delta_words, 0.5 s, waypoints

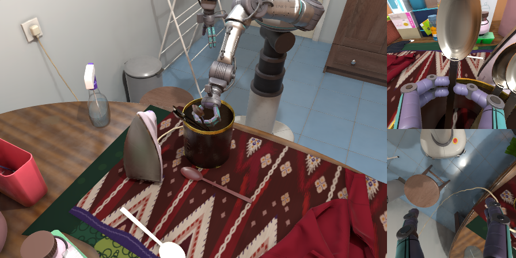R 52 543 1052, 0 100 0, 30 0 -96, 83, tips 0 -50 96, 8 49 97, -8 49 97. L 25 576 621, -32 42 -85, -89 17 42, 4, tips 0 8 82, 8 -7 84, -8 -7 84. Camera 1456, 0 69 72, 100 0 0

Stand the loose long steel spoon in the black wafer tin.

R right 0 L right 3 up 4 away 7 open 4t500503500i500498500m500498500
